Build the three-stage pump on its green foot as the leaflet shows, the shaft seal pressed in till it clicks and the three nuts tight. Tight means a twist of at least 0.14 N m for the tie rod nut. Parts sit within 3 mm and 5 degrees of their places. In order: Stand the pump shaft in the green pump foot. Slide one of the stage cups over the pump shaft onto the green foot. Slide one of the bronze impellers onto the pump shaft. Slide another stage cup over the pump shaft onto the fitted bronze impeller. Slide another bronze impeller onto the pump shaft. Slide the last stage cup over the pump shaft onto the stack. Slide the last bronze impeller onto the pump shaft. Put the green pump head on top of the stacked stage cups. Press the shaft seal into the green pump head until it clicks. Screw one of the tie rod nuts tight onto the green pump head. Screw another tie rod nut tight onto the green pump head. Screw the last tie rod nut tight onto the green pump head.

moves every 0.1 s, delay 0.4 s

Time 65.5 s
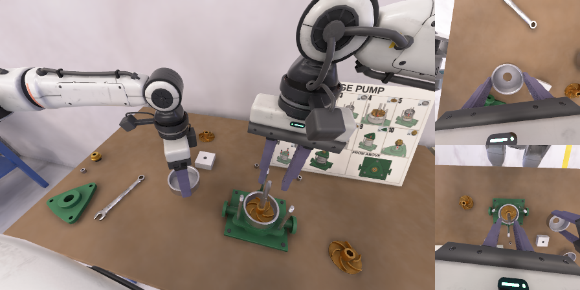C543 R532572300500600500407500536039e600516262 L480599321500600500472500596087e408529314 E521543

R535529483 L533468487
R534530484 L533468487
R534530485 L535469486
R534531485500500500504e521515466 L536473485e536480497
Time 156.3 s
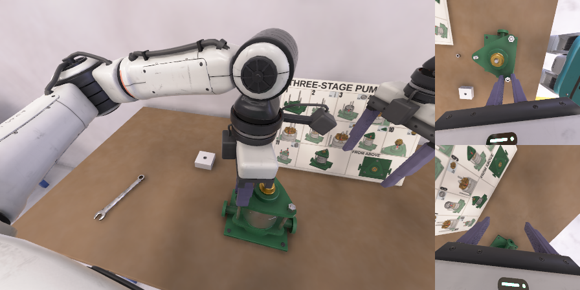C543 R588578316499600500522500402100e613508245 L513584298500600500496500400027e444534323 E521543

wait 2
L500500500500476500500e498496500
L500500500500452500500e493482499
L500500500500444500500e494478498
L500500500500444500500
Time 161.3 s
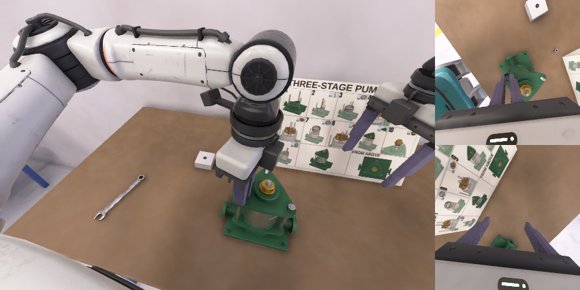C543 R588578316499600500522500402100e613508245 L513584298500600500572500569012e442523321 E521543

L500500501500555500500
L500500501500556500500
L500500501500556500500e500505501
L500500501500556499500
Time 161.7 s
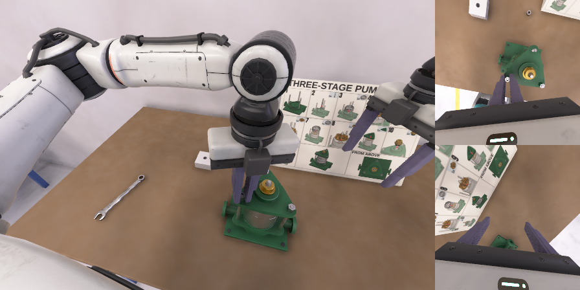C543 R588578316500600500522500402100e613508245 L513584298500600500600500490012e442526322 E521543

L500500501500556500500
L500500501500552500515
L500500501500534499510
L500500501500514500500
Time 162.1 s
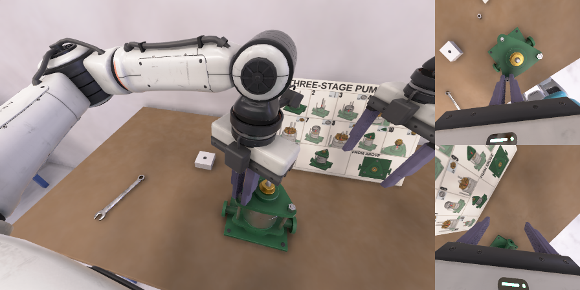C543 R588578316500600500522500402100e613508245 L513584298500600500558500418012e443529322 E521543

L500500501500504500500
hold
hold
hold
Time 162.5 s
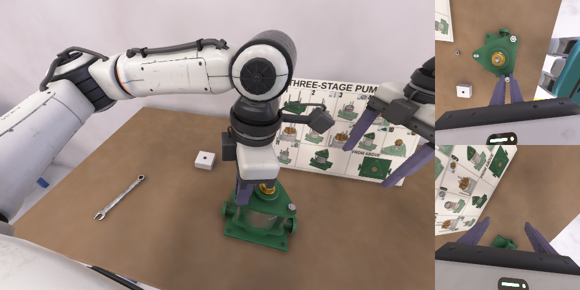C543 R588578316499600500522500402100e613508245 L513584298500600500498500400012e444532323 E521543

hold
L501500499500476500500e500492499
L501500499500452500500
L500500500500444500500
L499500500500444500500
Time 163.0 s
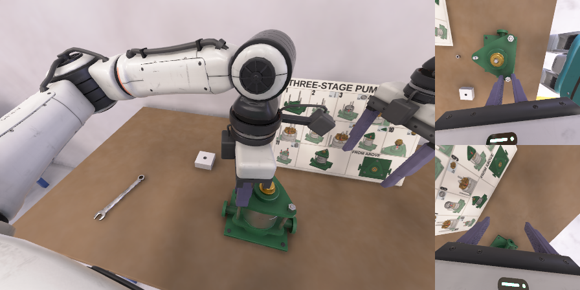C543 R588578316500600500522500402100e613508245 L513584298500600500497500400022e444532322 E521543

L500500500500444500500e498491499
L500500500500444500500
L500500500500444500500
L500500501500444500500
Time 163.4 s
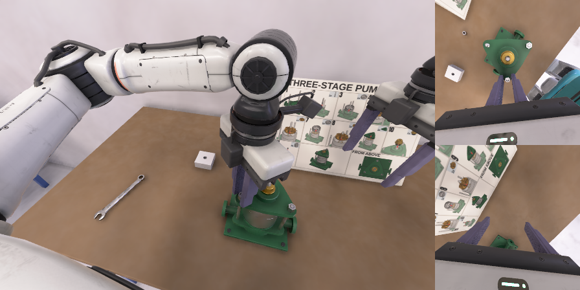C543 R588578316499600500522500402100e613508245 L513584298500600500561500421022e443529322 E521543

L500500501500444500500e499490498
L500500500500444500500
L500499499500444500500
L500500500500444500500e499490498
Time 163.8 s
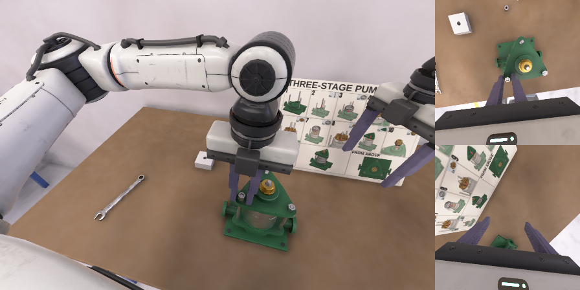C543 R588578316500600500522500402100e613508245 L513584298500600500600500495022e442526322 E521543

L500500500500444500500
L500500500499444500500
L500500500499444500500e499489497
L500500500500444500500
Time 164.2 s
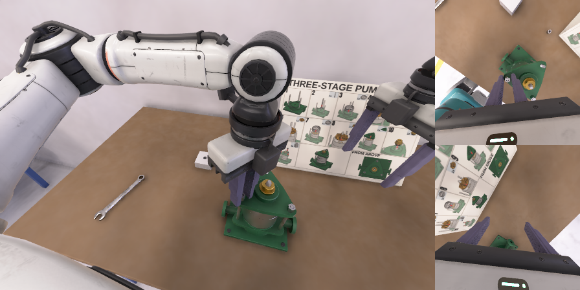C543 R588578316500600500522500402100e613508245 L513584298500600500569499573022e442521321 E521543

L500499500500444500500
L500500500500444500500
L500500500500444500500e500488496
L500500500500444500500
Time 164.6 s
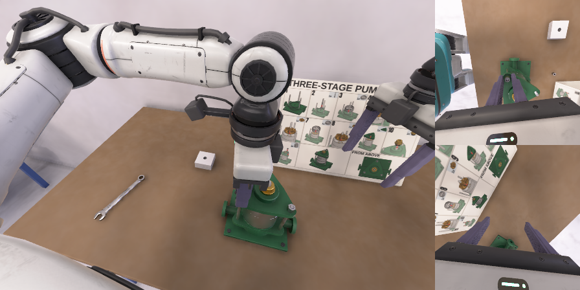C543 R588579316500600500522500402100e613508245 L513584298500600500489500599022e441517320 E521543

L500500500499444500500e500487495
L500500500499444500500
L500499500500444500500
L500500500500447500478
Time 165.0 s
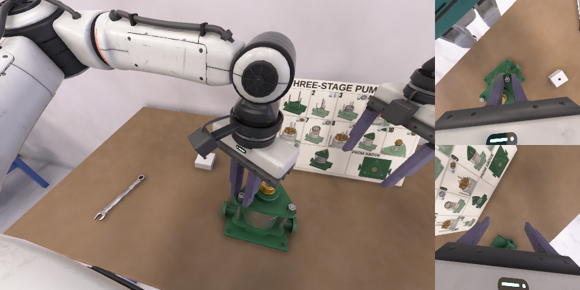C543 R588579316499600500522500402100e613508245 L513584298500600501417500556022e441512318 E521543

L500500500500466500500
L500500499500486500500
hold
L500500500
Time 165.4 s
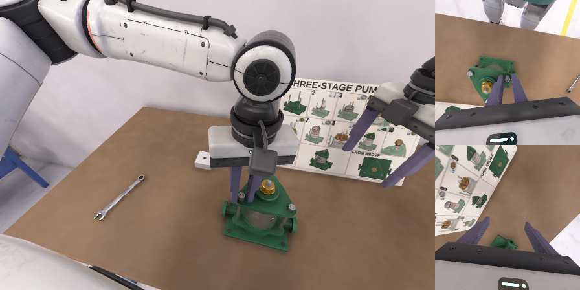C543 R588578316500600500522500402100e613508245 L513584298500600500404500473022e441507316 E521543

hold
hold
hold
hold
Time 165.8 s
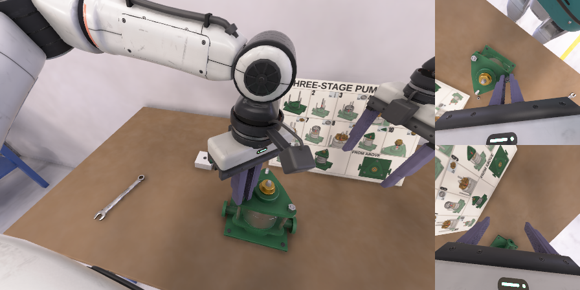C543 R588578316500600500522500402100e613508245 L513584298500600500412499453012e441506316 E521543

L500500500500524500500e499502501
L500500500500548500500
L500500500500555500500
L500500500500556500500e499512505
L500500500500556500500
L500500500500556500500
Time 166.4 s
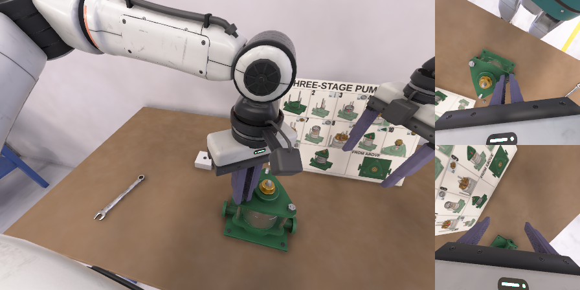C543 R588578316499600500522500402100e613508245 L513584298500600500401500488012e441508317 E521543

L500500500500556500500e501509503
L500500500500556500500
L500500501500556500500
L500500501500556500500
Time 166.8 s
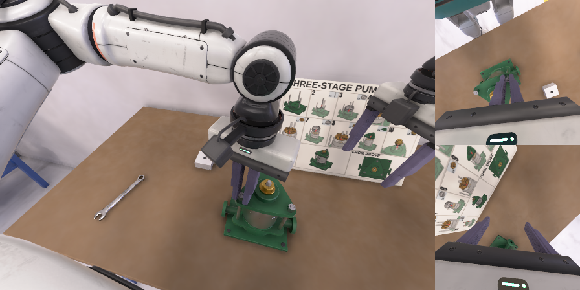C543 R588578316499600500522500402100e613508245 L513584298500600500426500568012e441514319 E521543

L500500501500556500500e500508502
L500500500500556500500
L500500500500556500500
L500500501500556500500e501508502
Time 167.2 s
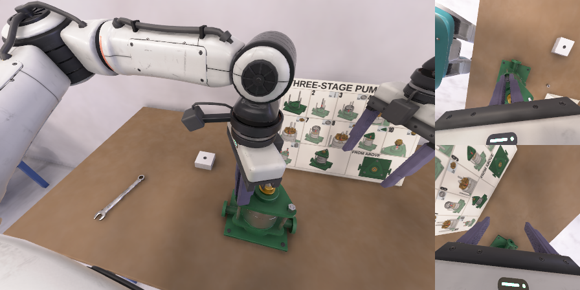C543 R588578316500600500522500402100e613508245 L513584298500600500504500600012e442519320 E521543

L500500501500556500500
L500500501500556500500
L500500501500556500500e501507501
L500500501500556500500
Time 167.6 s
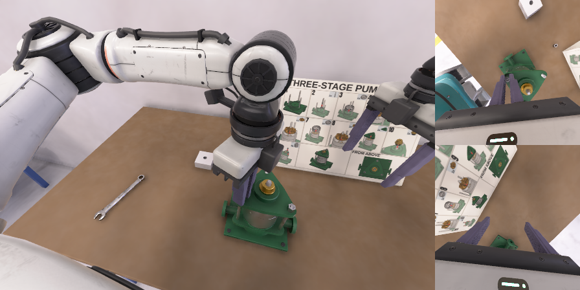C543 R588578316499600500522500402100e613508245 L513584298500600500579500562012e442523321 E521543

L500500501500556500500
L500500501500556500500e502507501
L500500501500556500500
L500500501500556500500
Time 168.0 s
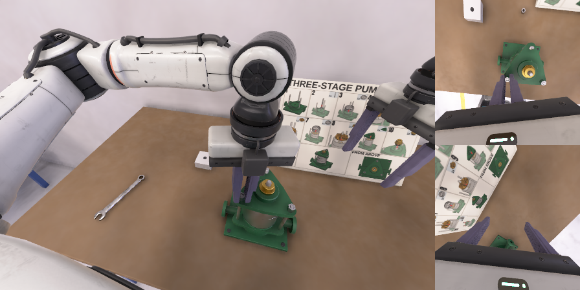C543 R588578316500600500522500402100e613508245 L513584298500600500598500480012e442526322 E521543

L500500501500556500500e500506501
L500500500500553500515
L500500501500535500510
L500500501500514500500
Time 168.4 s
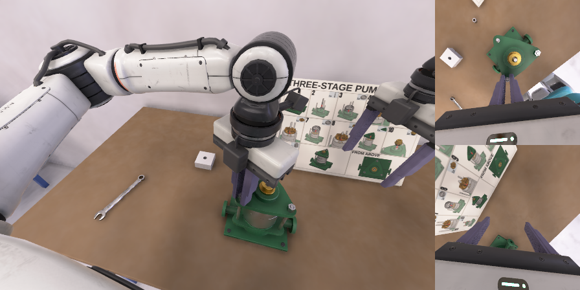C543 R588578316500600500522500402100e613508245 L513584298500600500548500413012e443530322 E521543

L500500501500503500500
hold
L500500499500500500500
hold
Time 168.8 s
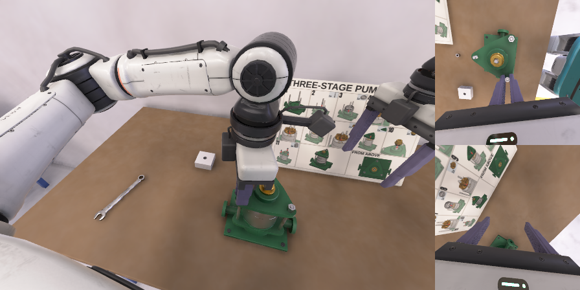C543 R588578316500600500522500402100e613508245 L513585298500600500497500400012e444532323 E521543

hold
hold
L500500500500476500500
L500500500500452500500e499492499
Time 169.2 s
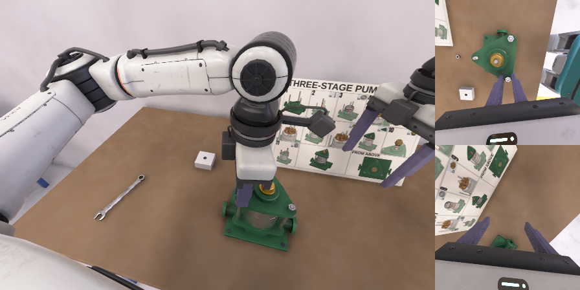C543 R588579316500600500522500402100e613508245 L513584298500600500496500400022e444532322 E521543

L500500500500444500500
L500500500500444500500
L500500500500444500500e498492499
L500500500500444500500
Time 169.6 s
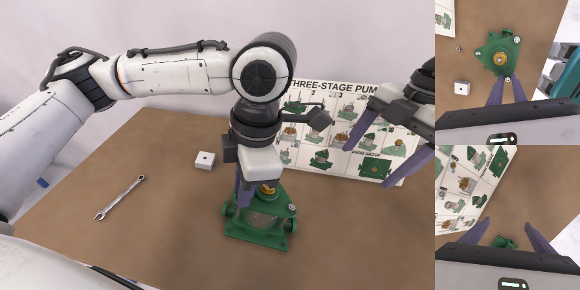C543 R588578316500600500522500402100e613508245 L513584298500600500532500405022e444530322 E521543

L500500500500444500500
L500500500500444500500e497492499
L500500500500444500500
L500500500500444500500
